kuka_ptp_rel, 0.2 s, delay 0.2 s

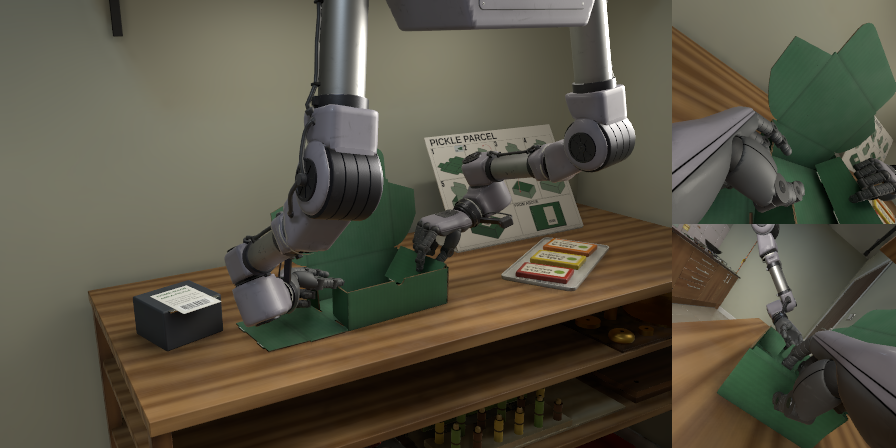R joints -13 8 90 73 -84 -101, 267 -118 57, 1 46 -89, 1 89 46, 5, tips 15 39 123, 23 74 125, 5 44 69, -11 41 62, -27 38 56. L joints -19 12 79 108 -54 -30, 284 110 73, -2 -98 -22, -100 0 9, 22, tips 18 -21 124, 23 -71 125, 5 -43 73, -11 -41 65, -27 -38 58. Torso joints 611. Base. Camera -749 745 525, 81 -52 -27, -54 -84 -3

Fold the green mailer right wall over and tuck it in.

R: PTP_REL {A1 0.51, A2 -0.11, A3 -1.24, A4 0.18, A5 -0.21, A6 -0.70}
R: GRIP(0.0)
R: SET_thumb({thumb_x 0.1, thumb_y -1.0, thumb_z 0.5})
L: GRIP(24.6)
